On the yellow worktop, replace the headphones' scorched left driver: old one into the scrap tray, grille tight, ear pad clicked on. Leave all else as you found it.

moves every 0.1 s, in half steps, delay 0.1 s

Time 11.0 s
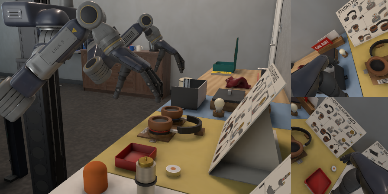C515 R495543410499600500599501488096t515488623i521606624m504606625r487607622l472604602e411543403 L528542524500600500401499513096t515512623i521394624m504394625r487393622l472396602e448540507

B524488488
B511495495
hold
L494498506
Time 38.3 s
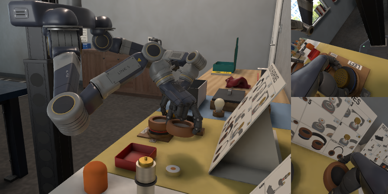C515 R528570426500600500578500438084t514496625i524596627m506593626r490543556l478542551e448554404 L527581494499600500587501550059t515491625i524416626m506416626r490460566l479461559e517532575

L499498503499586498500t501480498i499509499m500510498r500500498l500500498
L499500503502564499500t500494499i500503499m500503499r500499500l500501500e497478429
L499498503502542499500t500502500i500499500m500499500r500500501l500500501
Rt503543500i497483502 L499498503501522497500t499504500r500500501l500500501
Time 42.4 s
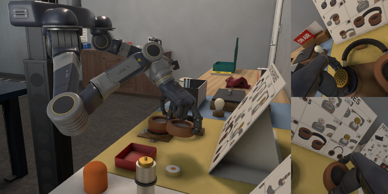C515 R528570426500600500578500438084t515496625i523596627m506593626r490543556l478542551e448553404 L527581495500600500400500504053t515487624i525419625m506418625r491458556l478458551e515538573

L498498501500606500500i499498500r499501506
L496498501500600500500t500501500l501502505e484466584
L497500503498590501500r500500502l500501503e489456561
L499498503498584501500r500500502l500500503
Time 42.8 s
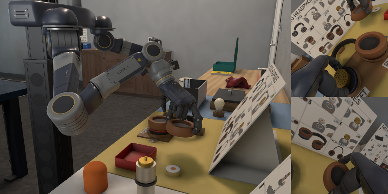C515 R528570426500600500578500438084t515496625i523596627m506593626r490543556l478542551e448553404 L527581495499600501423499564059t515490624i524416625m506416625r490460562l478459554e513532592

L501498502498580501500r500500502l500500502
L500498500498576501500r500500502
L500496500496576499500r500500502
L500496500496580501500l501500501
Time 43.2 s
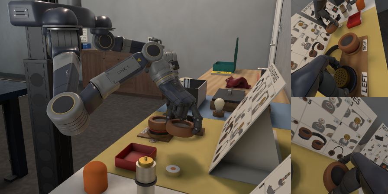C515 R528570426500600500578500438084t515496625i523596627m506593626r490543556l478542551e448553404 L527581495500600501482499598059t515491624i524416625m506416625r490460565l478460558e512526597

L498498501498582501500
L497500499499590498500e519512439
L498500501499602498500
L500498500500608500500e527484398
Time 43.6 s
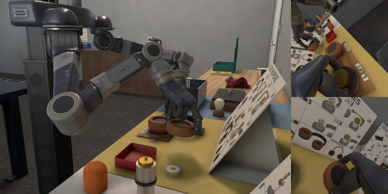C515 R528570426500600500578500438084t515496625i523596627m506593626r490543556l478542551e448554404 L527581495500600500544500590059t515491624i524416625m506416625r490460566l479460559e514531588

L498500501500608500500t500498500i500502500m500501500e525470386
L498500501501602497500t500494500i500503500m500503500e515466389
L498498501501594497500t500499500i500501500m500501500
L499498503502574499500t500490500i500505500m500505500r500500499e499476416
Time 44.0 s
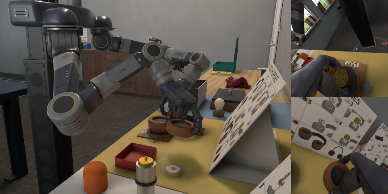C515 R528570426500600500578500438084t515496625i523596627m506593626r490543556l478542551e448553404 L527581495499600499595501531056t515489624i524418625m506417625r490460566l479460559e519526566

L499498503502550499500t499500500i500501500m500501500r500501500
Lt500501500i500505500m500505500r500501500
L499500503499498498500i500501500m500505500
L499500504499470498500t500502500i500501500r500499500
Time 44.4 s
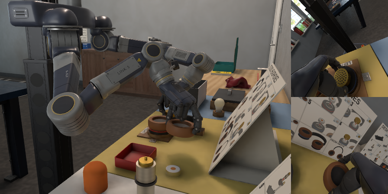C515 R528570425500600500578500438084t515496625i523596627m506593626r490543556l478542551e448554404 L527581494499600500600501492051t515486624i524420625m506420625r490460566l479460559e518523554

L499500504500446500500t501488499i500504499m500504499r500499499
L499500503500422500500t502472495i499513498m500511497r500500497l500500498e501516578
L499500503500402500500t504458488i498520496m499518494r500500497
L499498503500392500500t504459486i498520496m499520493r500500497l500500497e485520613
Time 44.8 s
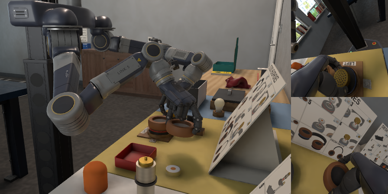C515 R528570426500600500578500438084t515496625i523596627m506593626r490543556l478542551e448553404 L528581495500600500596500530046t515484624i524423625m506423625r490460565l479460559e519526566

L499498503500390500500t504459486i498521495m500522493r500500497
L499498503498396501500t504462488m500521494r500500497l501499498e476504592
L498498501497402499500t503467490i498518496m500517495r500500497l501499498e480476579
L498498501499410498500t502475494i498514498m500514497r500500497l501499498e488450559
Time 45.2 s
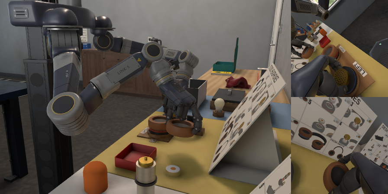C515 R528570426500600500578500438084t515496625i523596627m506593626r490543556l478542551e448554404 L528581495499600500545500589044t515482624i524423625m506423625r490460561l479460556e515528588

L499498503500420500500t501482497i498510499m500510498l500500498
L499498503498428501500t501487498i499507499m500507498r500499497l500500498
L496500501498432501500t501491499i499506500m500506499l500500498e498486507
L497500503500432500500t501493499i499504500m500504499
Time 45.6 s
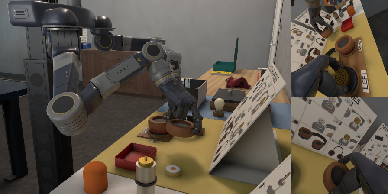C515 R528570426500600500578500438084t515496625i523596627m506593626r490543556l478542551e448554404 L527581495500600500484500599045t515484625i524423625m506423626r490460559l479459553e513518597

L498500501500432500500t501490499i499506500m500507499r499498499l500499499
L498500501500430500500t501483497i499510498m500510497
L498498501500418500500t502474494i498514497m500514496
L500498500500406500500t502473494i498514497m500515496
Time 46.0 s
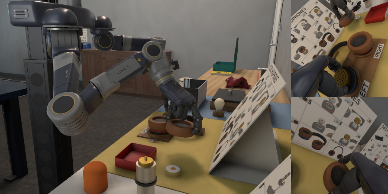C515 R528570426500600500578500438084t515496625i523596627m506593626r490543556l478542551e448554404 L527581495500600500438500578046t515484625i524423626m506423625r490458557l478459552e514520594

L500498500500398500500m500514496e520530411
L498498501500394500500t502476495i499512498m500512497r500499499e518520390
L498498501502406499500t501489499i499505500m500505499
L498498501503428501500t500501500i500499500m500499500r500501500
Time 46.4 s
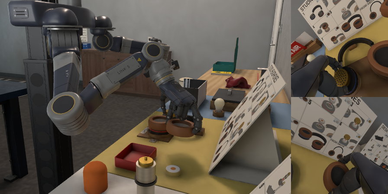C515 R528570426500600500578500438084t515496625i523596627m506593626r490543556l478542551e448554404 L528581495500600499401500515045t515484625i524424625m506424625r490457557l478458552e518526576

L497498503503458501500t500502500i500498500m500498500r500501500
L497498503500484500500t500503500i500497500m500497500
L499500503500496500500t501503500i500496500m500496500
Lt501505500i500494500m500495500r500500503l500501501
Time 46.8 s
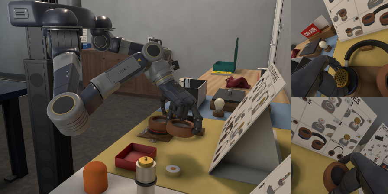C515 R528570426500600500578500438084t515496625i523596627m506593626r490543556l478542551e448554404 L527581495500600499402500480050t514487625i524422626m506421625r490458556l478458552e518530566

Lt500503500r500501504l501503503
Lt500502500r500503505l501502505
L496498501500504500500r500501506l500500504
L497498503500516500500l500500503
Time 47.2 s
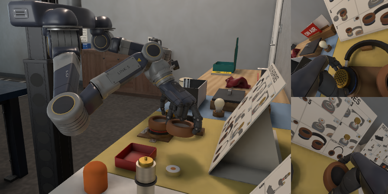C515 R528570426500600500578500438084t515496625i523596627m506593626r490543556l478542551e448554404 L528581495500600500402500479059t515491625i524416626m506417625r490459560l479461554e518530566

L499498503500532500500r500499503e503486533
L501498502500558500500r500500502l500500502
L499500503500582500500l500500502e495476584
L499500503500598500500
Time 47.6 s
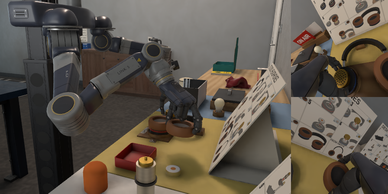C515 R528570426500600500578500438084t515496625i523596627m506593626r490543556l478542551e448554404 L527581494500600500400500498060t515491625i524416626m506416625r490460565l478461557e518527573

L497498503497604499500e480472602
L497498503498596501500e481464576
L499498503498582501500e487454549
L501498502498576501500
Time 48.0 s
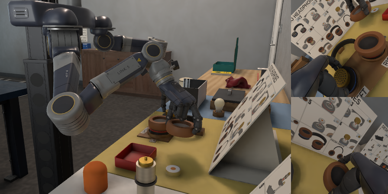C515 R528570426500600500578500438084t515496625i523596627m506593626r490543556l478542551e448554404 L527581495499600501430499571060t515491625i524416626m506416625r490460566l478461559e515520592

L501498502498570501500
L501496502497566499500
L500498500497566499500
L500498500498570501500e500552487
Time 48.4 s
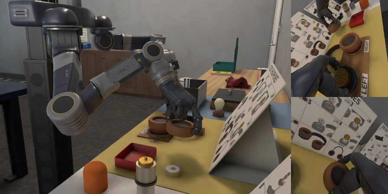C515 R528570426500600500578500438084t515496625i523596627m506593626r490543556l478542551e448553404 L527581495500600501470499596060t515491625i524416626m506416625r490460566l478461559e514516597

L500498500498576501500e499578473
L498498501500582500500
L496500501500592500500
L498500501499604498500
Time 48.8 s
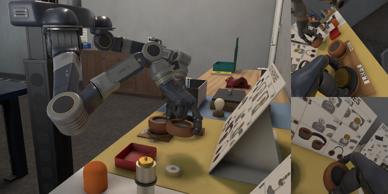C515 R528570426500600500578500438084t515496625i523596627m506593626r490543556l478542551e448553404 L528581495499600500532500595060t515491625i524416626m506416625r490460566l478461559e514528591

L498500501499608498500e525488394
L498500501501608497500t500497500i500504500m500503500e521470387
L498498501501600497500t500495500i499502500e513462390
L498498501502588499500t501482498i499509499m500509498r500499498l501500498
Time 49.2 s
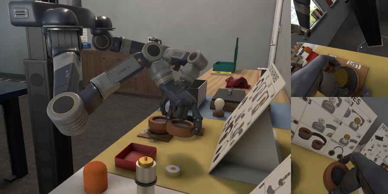C515 R528570426500600500578500438084t515496625i523596627m506593626r490543556l478542551e448554404 L527581495500600499590501543059t515491625i524416626m506417625r490460566l478461559e518527570

L501498502502568499500t500498500i500502500m500502500r500500501l501500500
L499498503501544497500t501487498i500508499m500507499r500500498l501500499
L499498503501514497500t501474494i499514498m500514497r500500497l500500498
L499498503499488498500t503460487i498520496m500520494r500500497
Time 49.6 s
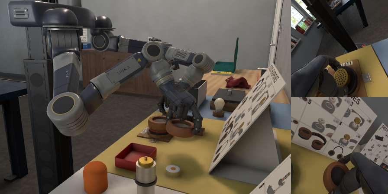C515 R528570425500600500578500438084t515496625i523596627m506593626r490543556l478542551e448554404 L527581494499600499600501493048t516484624i524421625m506421625r490460565l479461559e518523555

L499498504500462500500r500500497l500500498e503506535
L499500503500438500500t504459485i498522495m500523492r500500497l501499498
L499500503499416498500i498523495l501499498e500514589
L499498503499400498500r500500497l501499498
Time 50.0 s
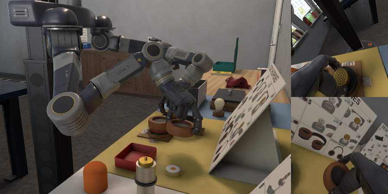C515 R528570426500600500578500438084t515496625i523596627m506593626r490543556l478542551e448553404 L527581495499600500598501518044t515482624i524423625m506422625r490460561l479460556e519525562

L499498503500392500500r500499497l500500498e484516609
L501498502500390500500
L501498502498394501500m499523493r500499498l500500498e478492590
L498498501497400499500e485452573
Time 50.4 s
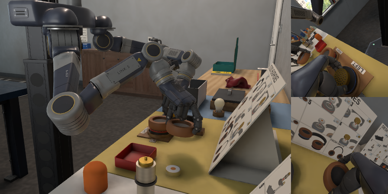C515 R528570426500600500578500438084t515496625i523596627m506593626r490543556l478542551e448553404 L528581495500600501556499583044t515482624i525423625m507422625r490459558l479460553e516527585

L498498501499416498500e496410544
L498498501500434500500t505459485r499499499l500499499e502396512
L499498503500444500500e502400489
L499500503500448500500
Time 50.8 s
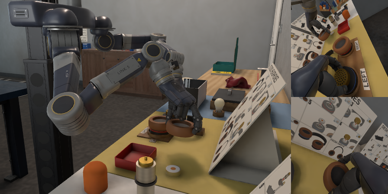C515 R528570426500600500578500438084t515496625i523596627m506593626r490543556l478542551e448554404 L528581495500600500495500600044t515482624i525424625m506423625r490459557l479459552e515511595

L497500503500448500500e501448483
L497498503500446500500
L498498501498446501500
L500498500498448501500
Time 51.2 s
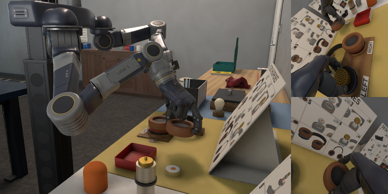C515 R528570426500600500578500438084t515496625i523596627m506593626r490543556l478542551e448554404 L527581495500600500457500590044t515482624i525424625m506423625r490458556l478458551e515498591

L498500501500436500500e513526470
L498498501500416500500
L500498500500402500500e521530425
L500498500500396500500t506458485i496522495r500499499
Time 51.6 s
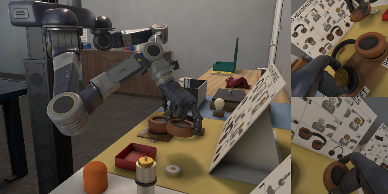C515 R528570426500600500578500438084t515496625i523596627m506593626r490543556l478542551e448554404 L527581495500600500419500558044t515482624i525424625m506423625r490458556l478458551e517504585

L500498500500400500500e512524399
Rt503542500i496484502 L498498501501420502500
L496498501503446501500
L497492503503474501500
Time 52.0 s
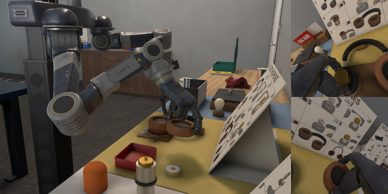C515 R528569426500600500578500438084t515496625i523596627m506593626r490543556l478542551e448553404 L528580495500600499400500491044t517483624i524423625m506424625r490457556l478458551e520509566

L499484503500492500500
L499480503
L498480501t502458485m500521493
L498478501
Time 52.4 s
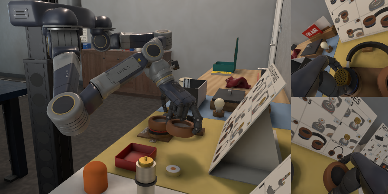C515 R528570426500600500578500438084t515496625i522596627m506593626r490543556l478542551e448554404 L527578495500600499402500479044t518483624i523423625m505424625r490457556l478458551e520510563

L499478503e499484503
L499478503e499480504
L499480503
hold
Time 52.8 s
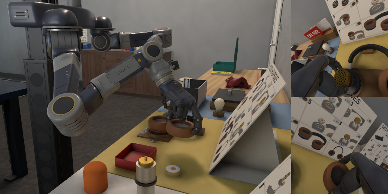C515 R528570426500600500578500438084t515496625i522596627m506593626r490543556l478542551e448554404 L528573495500600499402500480044t517483624i523423625m505424625r490457556l478458551e520506564

Rt501542500i498484502 Lt501458485
hold
hold
R499522503 L505476520
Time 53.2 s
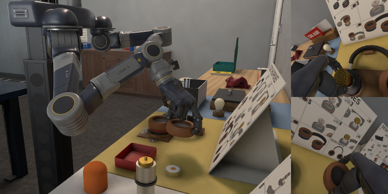C515 R528570426500600500578500438084t515496625i523596627m506593626r490543556l478542551e448554404 L528572495500600500402500480044t516483624i523424625m505423625r490457556l478458551e520506564

R499546503 L513454540
R497556503 L523446562
R499556503e475522513 L531450578e485468587
R498544501e480514509 L535462592e477470599
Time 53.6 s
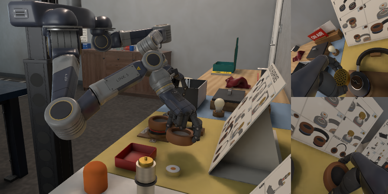C515 R528578426500600500578500438084t514496625i523596627m506593626r490543556l478542551e445558406 L531564502500600499402500480044t515483624i523424625m505423625r490457556l478458551e519502573

R498530501e485512507 L537476597e470480603
R499522503e492510507 L538482601e461490604
R499516503t501532502i498488502m501483498e495506504 L538482601e453492598
R498508501t500511502i499496501m501494500 L540482600e447494592
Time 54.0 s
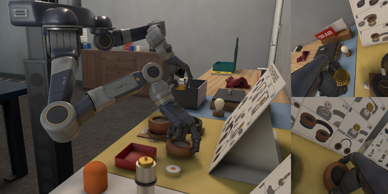C515 R528586426500600500578500438084t514496625i523596627m506593626r490543556l478542551e441561408 L540558523500600499402500480044t515483624i523424625m505423625r490457556l478458551e512497596

Rt500499500i500501500m500501500 L540482598e444502584
Rt500498500i500502500m500502500 L537484595e447528575
Rt500498500m500503500 L534486588e452534563
Rt500498500m500504500 L528488571e460514543
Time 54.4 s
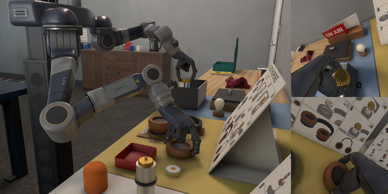C515 R528587426500600500578500438088t514493624i523597627m506595627r490543556l478542551e440561408 L548555542500600499402500480044t515483624i523424625m505423625r490457556l478458551e501498615

Rt501498499i500504499m500511499r500498503l501498504 L519490550502500499500e471500527
Rt501496499i501507498r500499503l500499503 L509494527e486500513
Rt501497499m501507499r500498507l501498506 Le497506505
Rr500499503 L498498501
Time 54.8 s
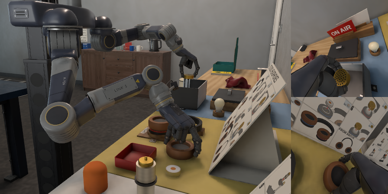C515 R528587426500600500578500438096t515490623i523602626m506605626r490542558l478540553e441562408 L554553556500600500402500480044t515483624i523424625m505423625r490457556l478458551e494500623

Rr500500502l500500502
Ri500501500r500500502l500500502
hold
L497498499
R497498499r500500502l501500502 L497498497
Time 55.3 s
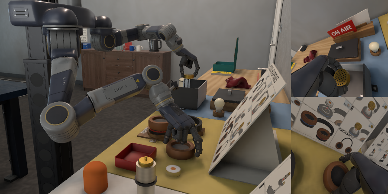C515 R528587426500600500578500438096t515488623i524604625m507607625r490541563l478539558e441561408 L554552556500600500402500480044t515483624i523424625m505423625r490457556l478458551e494501623

hold
hold
Rr500499501
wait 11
Lt502458485m501522492
hold
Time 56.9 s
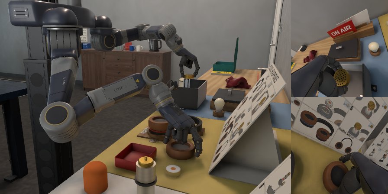C515 R528587426500600500578500438096t515488623i524604625m507607625r490540566l479539560e440561408 L553552556500600500402500480044t515483624i523424625m505423625r490457556l478458551e494501622

hold
hold
hold
hold
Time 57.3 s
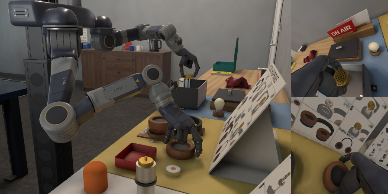C515 R528587426500600500578500438096t515488623i524604625m507607625r490540566l479539560e440561408 L553552556500600500402500480044t513482624i524424625m507423625r490457556l478458551e494501622

hold
Lt506459485
hold
hold
hold
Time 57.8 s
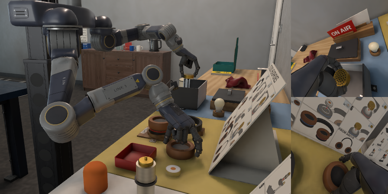C515 R528587426500600500578500438096t515488623i524604625m507607625r490540566l479539560e440561408 L553552556500600500402500480044t514483624i524424625m507423625r490457556l478458551e494501622

hold
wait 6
Lt506458485
hold
hold
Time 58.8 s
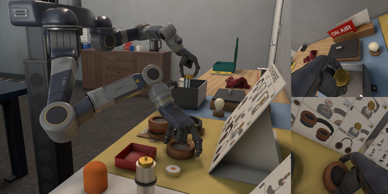C515 R528587426500600500578500438096t515488623i524604625m507607625r490540566l479539560e440561408 L553552556500600500402500480044t515483624i524424625m507423625r490457556l478458551e494501622

hold
hold
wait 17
R498474501
R498448501
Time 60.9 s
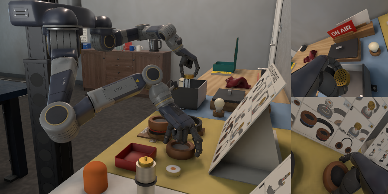C515 R528587426500600500578500438096t515488623i524604625m507607625r490540566l479539560e440561408 L553552556500600500402500480044t516483624i524424625m507423625r490457556l478458551e494501622

R499426504
R498416513t500509502i500496501m500495500e546460480
R496432546500498500500t500517502i500488501m500488500e556464491
R497458579i500489500e565478510
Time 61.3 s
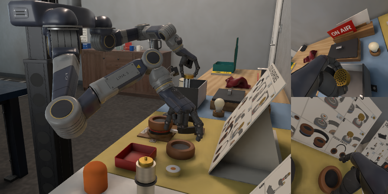C515 R528573427500600500578500438096t516489623i524603625m507606625r490540566l479539560e447555405 L553552556500600500402500480044t516483624i524424625m507423625r490457556l478458551e494501622

R497480598500496500500t499511500m500488500e570488525
R495494605500496500500t499509500i500494499m500488500e571496535
R495500605500496500500t500503500i500490500m500488500e572498545 L498500501
R495498605500496500500t500505500i500495500m500495500e572496551
